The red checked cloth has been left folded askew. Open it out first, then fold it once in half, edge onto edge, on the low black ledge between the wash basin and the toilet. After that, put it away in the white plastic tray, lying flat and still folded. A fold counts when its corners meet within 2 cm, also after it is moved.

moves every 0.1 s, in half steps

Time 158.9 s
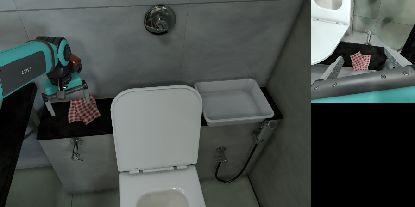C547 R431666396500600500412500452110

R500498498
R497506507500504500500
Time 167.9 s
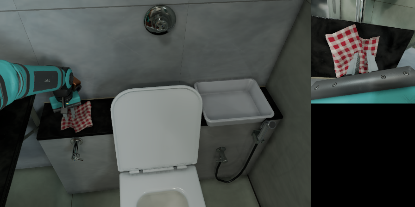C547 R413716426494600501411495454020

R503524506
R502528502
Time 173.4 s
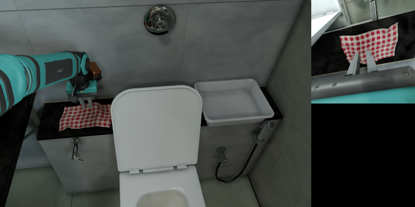C547 R435698426500600505401500488017

R425454457492500499500
R440462467
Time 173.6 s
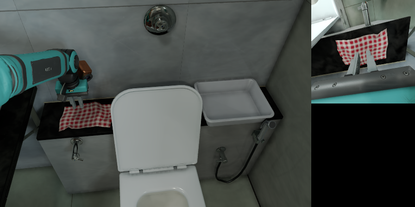C547 R425693421500600502401501488017

R464476479496500501500
hold
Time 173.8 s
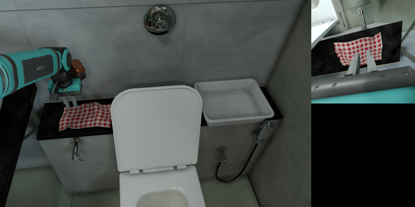C547 R422691419501600501401501488017

hold
hold
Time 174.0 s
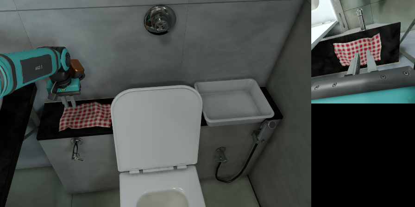C547 R421690419500600500401500488017

R487516506500502500508
R472536514502504500500
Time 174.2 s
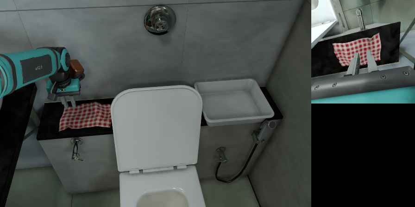C547 R421691419500600500401500488019

R451562526504504501500
R438578532506504501500
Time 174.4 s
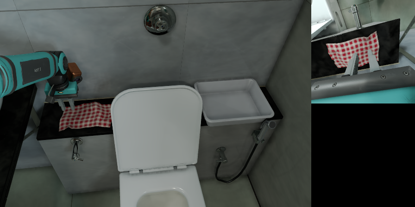C547 R415698422500600501400500490025

R430586533506504501500
R432586533506506501500
